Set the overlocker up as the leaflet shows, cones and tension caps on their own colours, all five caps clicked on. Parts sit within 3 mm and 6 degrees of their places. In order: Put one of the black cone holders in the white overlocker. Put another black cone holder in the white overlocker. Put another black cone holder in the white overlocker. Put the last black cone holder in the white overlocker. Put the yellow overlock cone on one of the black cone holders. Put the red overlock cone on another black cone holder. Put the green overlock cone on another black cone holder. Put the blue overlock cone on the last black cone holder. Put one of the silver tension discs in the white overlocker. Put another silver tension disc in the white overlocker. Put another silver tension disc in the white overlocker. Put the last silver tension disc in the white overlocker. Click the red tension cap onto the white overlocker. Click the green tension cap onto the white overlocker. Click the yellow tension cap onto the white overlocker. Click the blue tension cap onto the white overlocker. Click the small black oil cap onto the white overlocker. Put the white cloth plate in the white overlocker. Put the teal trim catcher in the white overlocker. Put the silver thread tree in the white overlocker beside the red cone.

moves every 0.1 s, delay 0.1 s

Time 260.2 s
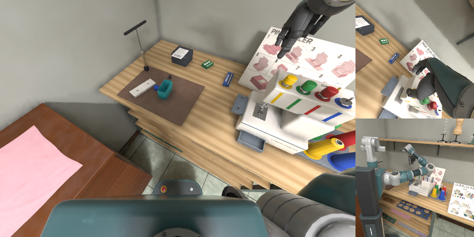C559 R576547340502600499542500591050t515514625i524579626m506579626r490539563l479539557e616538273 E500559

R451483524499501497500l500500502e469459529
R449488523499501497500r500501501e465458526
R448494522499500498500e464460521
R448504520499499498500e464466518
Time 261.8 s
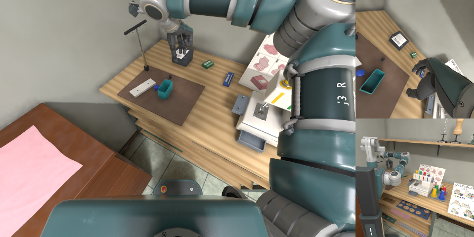C559 R500573372512599494541500591050t515514625i524579626m506579626r490540566l478539560e559522314 E500559

R464542512
R465542512500500500500
R466543512
R468542512500500499500
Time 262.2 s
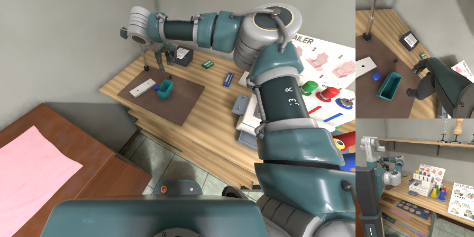C559 R485591378513599494541500591050t515514625i524579626m506579626r490540566l478539560e543534319 E500559

R471539511e463541501
R475534509e469544499
R479532507
R484526505501501500500e475532494
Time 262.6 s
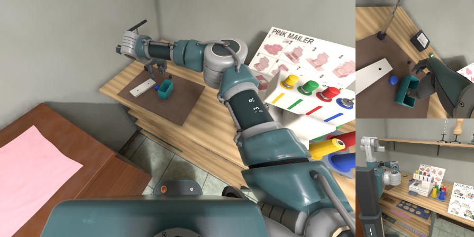C559 R473608382514599493541500591050t515514625i524579626m506579626r490540566l478539560e528549319 E500559

R488522503e481529493
R494519501
R497513501
R499506500
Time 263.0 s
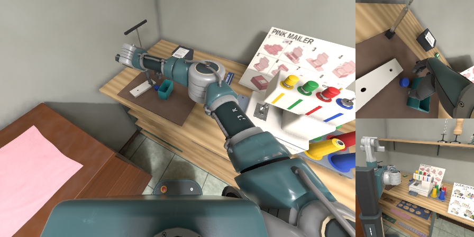C559 R468618384514599493542500591050t515514625i524579626m506579626r490540566l478539560e520560317 E500559

R500502499
hold
hold
hold
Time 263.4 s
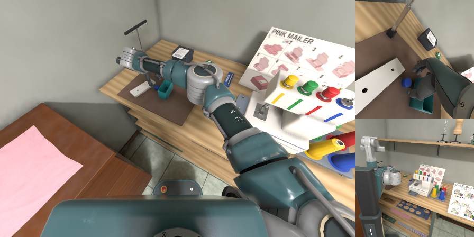C559 R468620385514599494542500591050t515514625i524579626m506579626r490540566l478539560e519561317 E500559

hold
hold
R501499498
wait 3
R501507498t500505500i500495500m500494500
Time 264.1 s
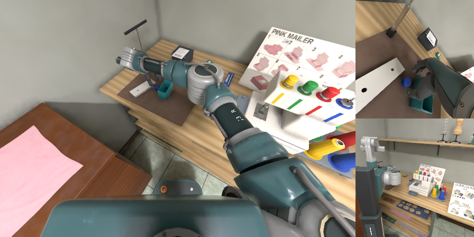C559 R468620384514599494542500591050t515514625i524579626m506579626r490540566l478539560e519561317 E500559

R502515498499499500500
R502518498t500505500i500494500m500494500
R501514499t500505500i500493500m500494500
R500511498t500504500i500494500m500494500
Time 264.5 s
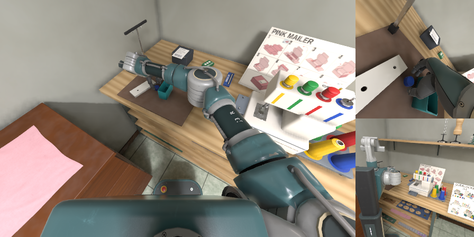C559 R469625384514599493541501591039t515519625i524573626m506573626r490540566l478539560e520564317 E500559

R500507498t500504500i500493500m500494500
R500503499t500505500i500493500m500494500
Rt500505500i500493500m500494500
Rt500501500i500498500m500494500
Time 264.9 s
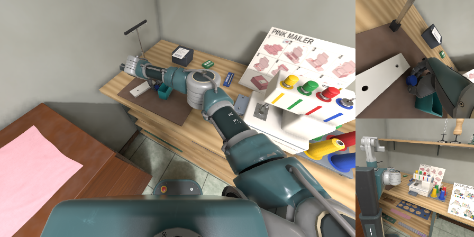C559 R469628384514599493541501591028t515523625i524566626m506566626r490540566l478539560e519566316 E500559

Rt500504499i499497499m500498499
Rt501510498i499495498m500497498r500500499l501500499
Rt501513497i499494498r500500497l501501497
Rm500496498
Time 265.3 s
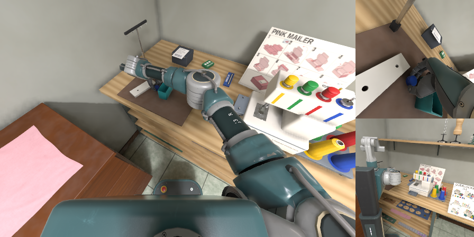C559 R469628384514599493541501591025t515524625i524564626m506564626r490540565l479539559e519566316 E500559

Rt501511498r500500497l501500497
Rt501510498r500500497l501500498
Rl500500498
R500497499r500500497l500500498
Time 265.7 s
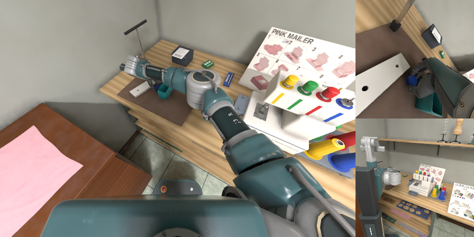C559 R469628384514599493541501591025t515524624i524564626m506564625r490540562l479539556e519566316 E500559

R501487499
R502475498r500501497l500501498
R509462497
R518454496e525474509
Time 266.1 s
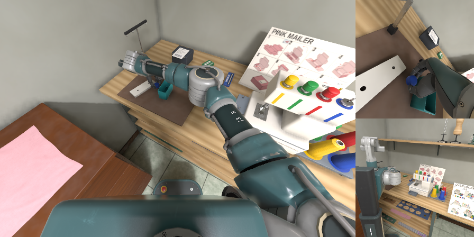C559 R469621384514599493541501591025t515524624i524564626m506564625r490540558l479540553e521563317 E500559

R529451496500501500500t501511498r500501498l500501498
R535454494t501512497i499493498
R538456493t501514497m500495498r500501499
R539457492i499492498r499502499
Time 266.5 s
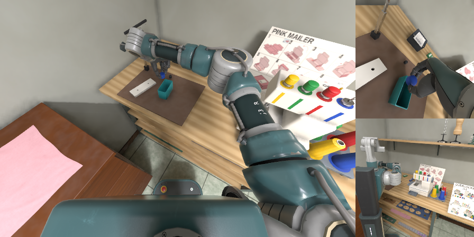C559 R481602382514599493542500591025t515525624i524564626m506564625r490541556l478541551e534552320 E500559

R540458492
R540459492e538479496
R540458492e537476493
R539458491500501499500t501512497i499493498
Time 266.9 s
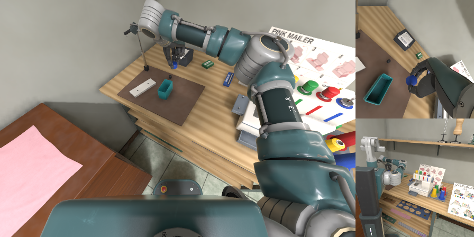C559 R498585379514599493542501591024t515525624i524564626m506564625r490543556l478541551e552545320 E500559

R538458490t501510498i499494498m500496499
R538458490e532476487
R539458490e533471483
R539459488e531468480
